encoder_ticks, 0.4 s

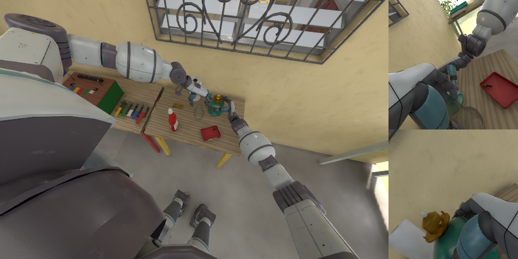R joints 49 13 -66 63 10 7 109, 725 205 83, 3 96 -28, 100 -4 -3, 97, tips 20 -6 154, 30 112 155, 6 110 155. L joints 85 66 -102 106 85 -27 -19, 594 280 171, 0 -1 -100, -59 81 0, 64, tips 21 -16 153, 34 -100 155, 9 -100 155. Torso joints 528. Base. Camera 132 33 833, 39 24 -89, 52 -85 0
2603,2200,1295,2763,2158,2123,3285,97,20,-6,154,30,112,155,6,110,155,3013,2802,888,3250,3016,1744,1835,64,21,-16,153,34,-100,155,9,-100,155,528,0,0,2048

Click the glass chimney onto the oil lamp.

2596,2199,1303,2763,2154,2130,3277,82,19,28,157,30,81,152,7,94,153,2988,2787,887,3227,3009,1767,1828,65,21,-15,153,34,-101,155,9,-101,155,528,0,0,2048
